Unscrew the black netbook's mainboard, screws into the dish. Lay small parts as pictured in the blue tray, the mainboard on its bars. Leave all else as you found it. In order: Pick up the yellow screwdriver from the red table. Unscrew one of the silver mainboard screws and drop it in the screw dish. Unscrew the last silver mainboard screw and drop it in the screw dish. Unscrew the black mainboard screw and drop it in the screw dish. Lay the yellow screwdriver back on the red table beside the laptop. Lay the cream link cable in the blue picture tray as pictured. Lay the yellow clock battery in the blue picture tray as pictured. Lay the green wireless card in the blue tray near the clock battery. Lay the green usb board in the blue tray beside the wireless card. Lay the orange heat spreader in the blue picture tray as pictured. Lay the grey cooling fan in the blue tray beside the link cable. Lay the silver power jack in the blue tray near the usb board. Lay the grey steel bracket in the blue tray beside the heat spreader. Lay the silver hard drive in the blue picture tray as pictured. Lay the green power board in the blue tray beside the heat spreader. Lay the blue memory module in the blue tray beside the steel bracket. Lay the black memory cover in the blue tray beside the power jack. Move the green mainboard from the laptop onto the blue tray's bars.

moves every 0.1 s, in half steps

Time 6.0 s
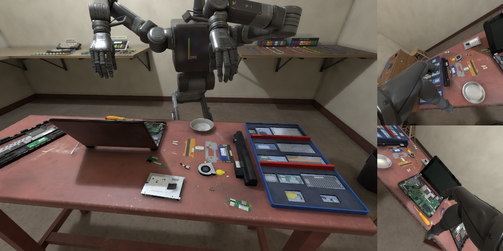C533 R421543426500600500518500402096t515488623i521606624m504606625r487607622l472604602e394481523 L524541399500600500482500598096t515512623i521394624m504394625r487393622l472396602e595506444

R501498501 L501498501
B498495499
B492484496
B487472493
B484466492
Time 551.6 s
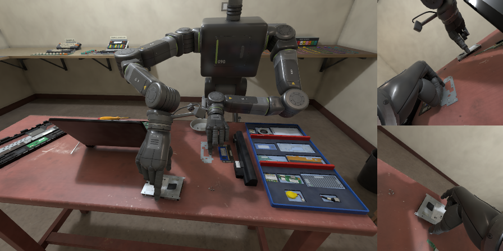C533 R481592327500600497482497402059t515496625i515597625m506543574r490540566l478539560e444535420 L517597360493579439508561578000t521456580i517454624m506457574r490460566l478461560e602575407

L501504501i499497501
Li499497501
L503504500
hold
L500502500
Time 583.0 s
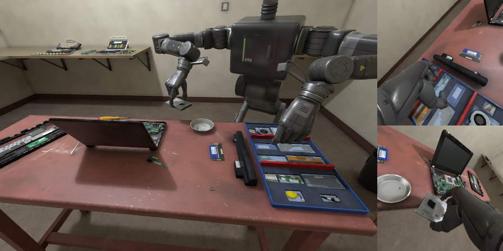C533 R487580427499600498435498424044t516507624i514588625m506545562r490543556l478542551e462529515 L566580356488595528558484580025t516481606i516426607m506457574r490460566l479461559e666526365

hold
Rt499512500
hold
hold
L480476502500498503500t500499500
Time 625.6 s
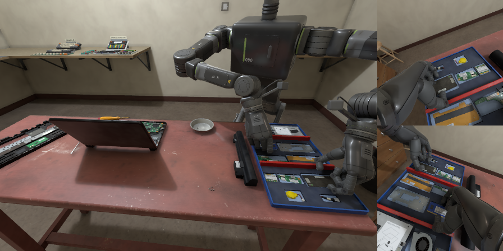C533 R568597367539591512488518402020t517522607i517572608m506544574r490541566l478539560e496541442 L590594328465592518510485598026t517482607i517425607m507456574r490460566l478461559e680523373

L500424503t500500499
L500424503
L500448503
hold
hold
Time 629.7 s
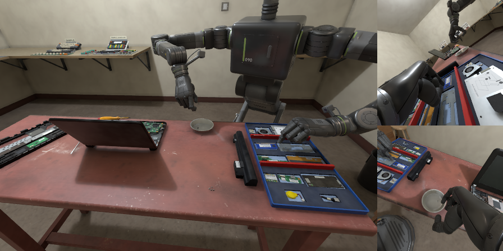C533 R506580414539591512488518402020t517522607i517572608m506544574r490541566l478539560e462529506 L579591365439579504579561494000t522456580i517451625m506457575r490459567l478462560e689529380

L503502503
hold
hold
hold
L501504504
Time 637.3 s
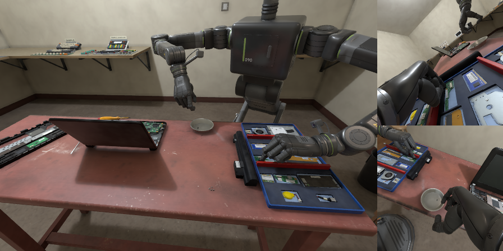C533 R505580414539591512488518402020t517522607i517572608m506544574r490541566l478539560e462529506 L557594347438579505578562494000t522456580i518453624m506457575r490460567l478462560e668535367

hold
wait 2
L501500501
hold
L501502501
L500502503
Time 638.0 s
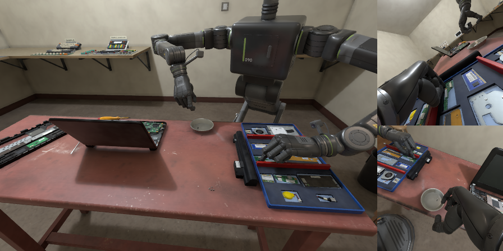C533 R505580414539591512488518402020t517522607i517572608m506544574r490541566l478539560e462529506 L557594347438579505578562494000t522456580i518453624m506457575r490460567l478462560e668535367

L500502503i499499500
L499502501i499498500
L500502500
hold
Li499497501
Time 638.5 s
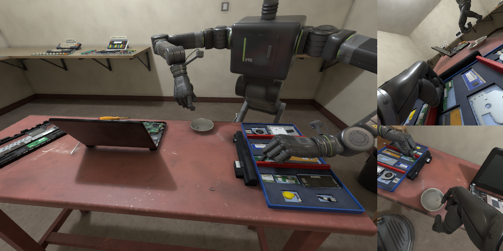C533 R505580414539591512488518402020t517522607i517572608m506544574r490541566l478539560e462529506 L556594347438578505578562494000t522456580i517453624m506457575r490460567l478462560e668536367

hold
Li499496501
Li499498501
hold
hold
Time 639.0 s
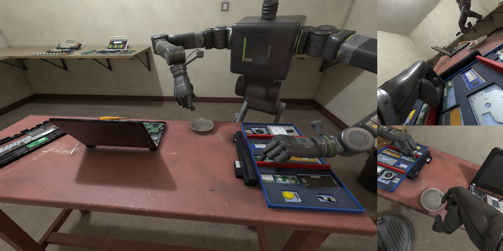C533 R505580414539591512488518402020t517522607i517572608m506544574r490541566l478539560e462529506 L557594347438578505578562494000t522456580i517450625m506457575r490460567l478462560e668536367

hold
hold
L500500503i500499500
L501502504
L500502506i500502499
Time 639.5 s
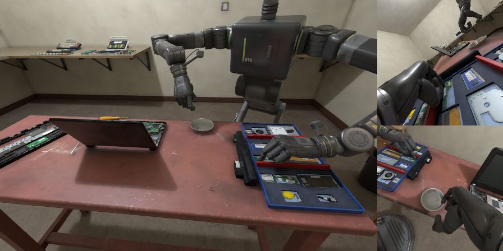C533 R505580414539591512488518402020t517522607i517572608m506544574r490541566l478539560e462529506 L557595348438578505578562494000t522456580i517448625m506457575r490460567l478462560e668536367

L501500507
L500500508i500504499
L501500510
Li501504499
L501500507
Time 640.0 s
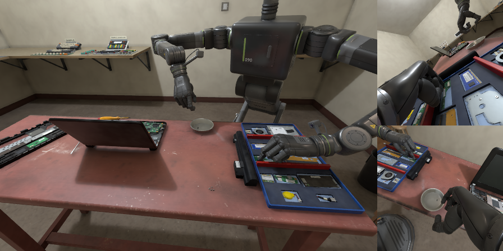C533 R505580414539591512488518402020t517522607i517572608m506544574r490541566l478539560e462529506 L557595349438579505578562494000t522456580i517451625m506457575r490460567l478462560e668536367

L500500503i500503499
Li500503499
hold
hold
L501472501
L501446501
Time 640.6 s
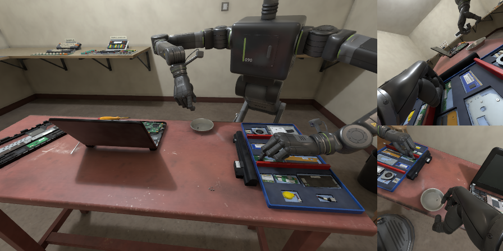C533 R505580414539591512488518402020t517522607i517572608m506544574r490541566l478539560e462529506 L557592349438579505578562494000t522456580i517453624m506457575r490460567l478462560e669535367

L500424500i500501500
L500426503i500499500
L500450503
L500478503
hold
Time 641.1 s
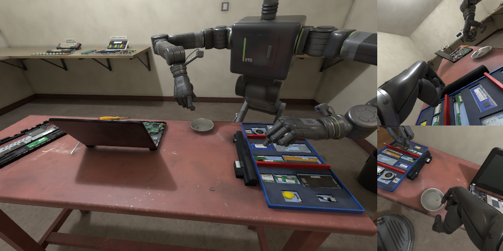C533 R505580414539591512488518402020t517522607i517572608m506544574r490541566l478539560e462529506 L557580349438579505578562494000t522456580i518455624m506457575r490459567l478462560e672528368

L500498500
hold
B500499503
B501494514
B503488529
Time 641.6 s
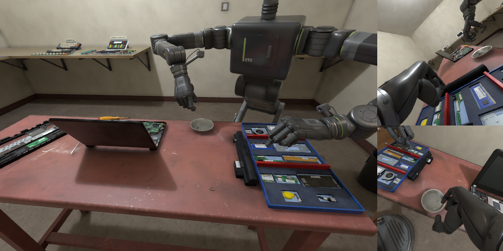C533 R506580412539591513490518402020t517522607i517572608m506544574r490541566l478539560e461529505 L559581349438578504578562496000t522456580i518455624m506457575r490460567l478462560e672528369

B506483543
B507478555
R499500501 B508474564
B509472570
B510471573
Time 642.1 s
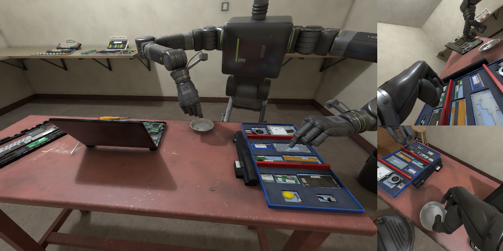C533 R511580397535591521513518402020t517522607i517572608m506544574r490541566l478539560e448529479 L577580347439579489577562513000t522456580i518455624m506457575r490460567l478462560e683528391

B510471573
B509473568
B507476560
B506480551
B505485538
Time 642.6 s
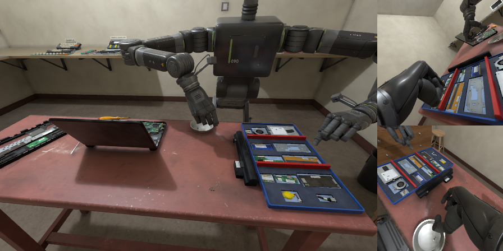C533 R520580383529591529534518408020t517522607i517572608m506544574r490541566l478539560e439529447 L596580350443579476572562531000t522456580i518455624m506457575r490460567l478462560e689528417

B503491524
hold
hold
R500492503t500501500i500499500 B500500500
R481474506497492503500t501505500i501495500
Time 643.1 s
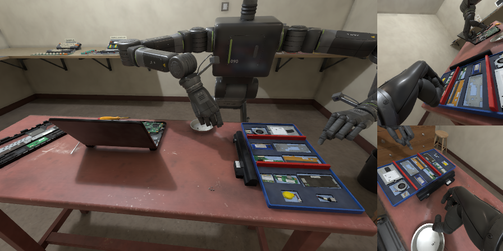C533 R522579382528591530537518409019t517523607i517571608m506544574r490541566l478539560e439529442 L599580350444578474571562533000t522456580i518455624m506457575r490460567l478462560e690528422

R456460511496482504500
R422470519491470505500i501495500
R396492526488464508500i500496500
R383510530487460507500t500501500
R380514530487460507500t500502500
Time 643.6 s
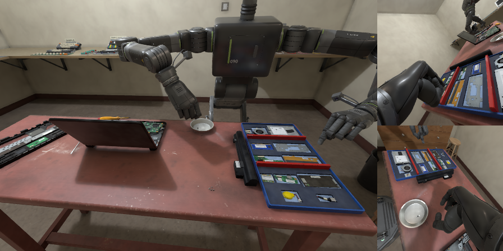C533 R498576387515595527561513422011t517528607i518564608m506544574r490541566l478539560e433527455 L598580350444579474571562533000t522456580i518455624m506457575r490460567l478462560e689528422

R380518530487458507500t500499499i500498499
R379516529484458507500t500502499i501496499m500500498r500500498l501501498
R380516530484458504500t500499500i500499500m499500500r500499500l501500500
R380516530484460504500t500503499i500498499m500500499r500500499l500500499
R380518530484458504500t500501500i499502500m500500501r500500501l500500501
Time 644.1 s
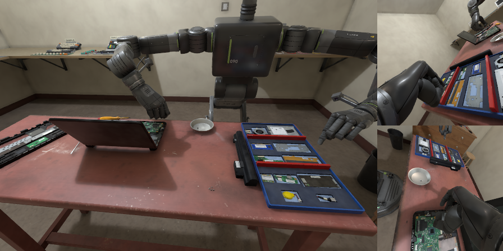C533 R466581394503598517584507446008t517530606i518562607m506544573r490540565l479539559e429527470 L598580350444579474571562533000t522456580i518455624m506457575r490459567l478462560e689528422

R380516530484458504500r500500501
R380516530484458501500e498492516
R380518530486458500500
R382522529484460498500
R393532529486462500500
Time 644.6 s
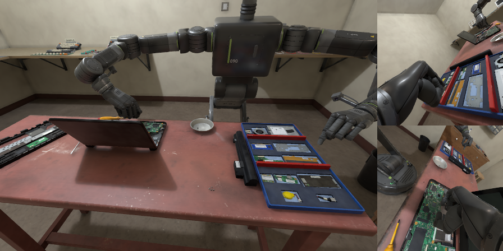C533 R436587401500600504597501478008t517530606i518564607m506544574r490540566l479539559e429527474 L598580350444579474571562533000t522456580i518455624m506457575r490460567l478462560e689528422

R423542520489470500500
R457548513493480498500
R486534505497490500500
hold
R501498501
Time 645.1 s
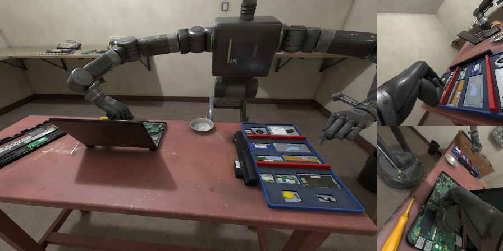C533 R427595403501600500600499490008t517530606i518564607m506544574r490540566l479539559e429530470 L598580350444579474571562533000t522456580i518455624m506457575r490460567l478462560e689528422

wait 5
R503496500
hold
R503498500
hold
hold
hold
R494500508
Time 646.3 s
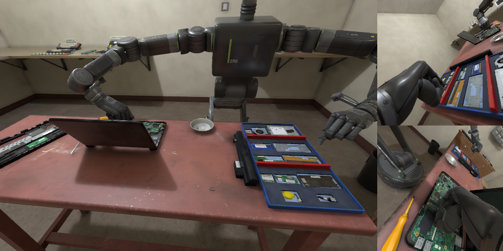C533 R427595403500600500600500490008t517530606i518564607m506544574r490540566l479539559e429530470 L598580350444579474571562533000t522456580i518455624m506457575r490459567l478462560e689528422

R487504512500502500500
R490508510
R496510504
R501510501
R501508501
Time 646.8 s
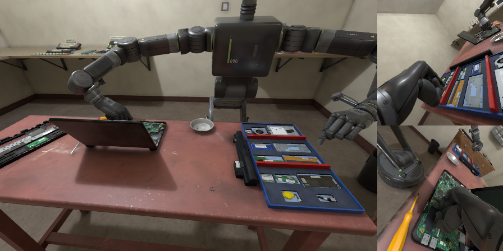C533 R425597404500600500599500489008t517530606i518564607m506544574r490540566l479539559e429530470 L598580350444579474571562533000t522456580i518455624m506457575r490460567l478462560e689528422

hold
R501500501
hold
hold
Rt500505501i500496501
hold
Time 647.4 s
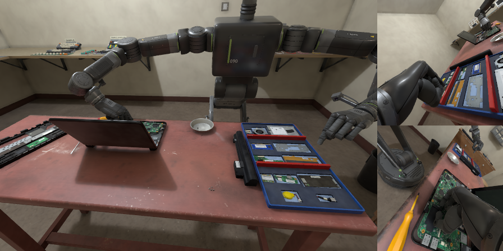C533 R425598404500600500599500489006t517532606i518562607m506544574r490540566l479539559e429530470 L598580350444579474571562533000t522456580i518455624m506457575r490459567l478462560e689528422

Rt500504500
R501500501t500502500i500495500
Ri500499500
Rt500501500i500501500
Rt501501498i501497498
Rm500500499r500500499l500500499
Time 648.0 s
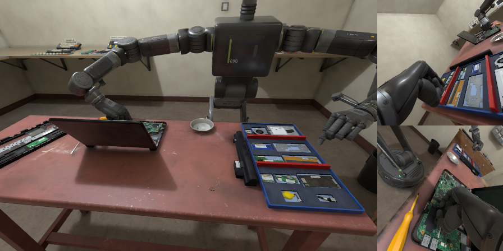C533 R425598404500600500599500489001t517536606i518559607m506544574r490540566l479539559e429530470 L598581350444579474571562533000t522456580i518455624m506457575r490460567l478462560e689528422

Ri500496499m500500498r500500498l500500498
Rt500501500i500497500
Rt500502500m500500498r500501498
R501498501i500498500
Ri500498500
Rt500503499
Rt500504499i501497499l501500499
Ri501496498m500500499r500500499
Rt500505498
Rt500506498i500495498r500500499
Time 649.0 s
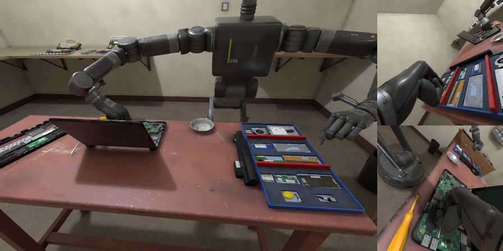C533 R425598404500600500599500489000t518536606i519555607m506544570r490541562l479539557e429530470 L598580350444579474571562533000t522456580i518455624m506457575r490460567l478462560e689528422

hold
Rt500507497i501494497m500500499r500500499l500501499
hold
Rt501509496i502492496m500500498r500500499
hold
Rt501510495i501491495r500500499l500500499
hold
Rt501511494i501490494m500500499r500501499
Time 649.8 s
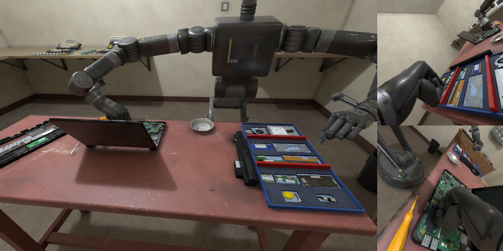C533 R425598404500600500599500489000t518536606i519554607m507544568r490541561l479540555e429530470 L598580350444579474571562533000t522456580i518455624m506457575r490460567l478462560e689528422

hold
Rt502513493i503489493r500501499l500500499
hold
Rt502514492i503488492m500501499
hold
Rt502515491i503487491r500500499
hold
Rt502516490i503486490m500500499l500501499
hold
Rt502517490i503485490r499500499
R501498501t502518489i503484489m500500499
R501496501
R500494503499500501500t503519488i504483488m500500499r500501499l501500499
R500490503
